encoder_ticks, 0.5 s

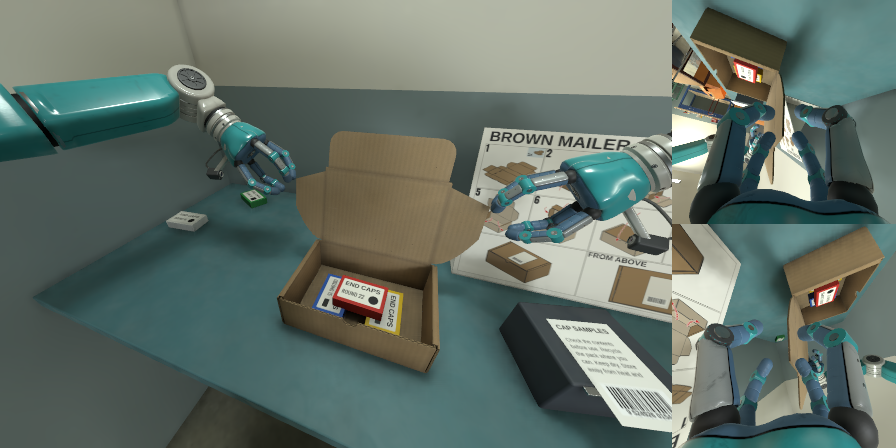R joints 48 39 -45 80 98 -63 -83, 516 -110 958, 2 74 -67, -40 62 67, 54, tips 0 -38 123, 29 0 123, 0 29 123, -29 0 123. L joints 35 49 -26 76 103 -79 -100, 504 273 960, 3 -75 -67, 41 62 -67, 35, tips 0 25 124, 22 0 123, 0 -23 124, -22 0 123. Torso joints 529. Base. Head 21 35. Camera 160 31 1140, 77 29 -57, 35 -94 0
2589,2494,1541,2962,3167,1326,1101,54,0,-38,123,29,0,123,0,29,123,-29,0,123,2451,2603,1754,2917,3218,1147,911,35,0,25,124,22,0,123,0,-23,124,-22,0,123,529,0,0,2048,2283,2441

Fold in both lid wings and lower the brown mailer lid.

2588,2496,1540,2966,3165,1327,1104,20,0,-21,121,9,0,118,0,8,119,-8,0,118,2452,2596,1754,2898,3219,1146,900,19,0,19,124,19,0,123,0,-20,123,-20,0,123,529,0,0,2048,2283,2442
